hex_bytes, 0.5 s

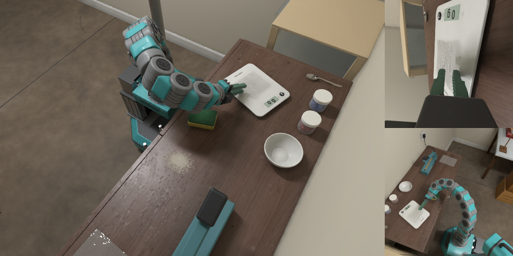R 157 731 614, 70 47 54, -38 88 -28, 13. Camera 1574, -3 85 52, 100 4 0

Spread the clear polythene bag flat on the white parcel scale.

7F16615217499A78E5576
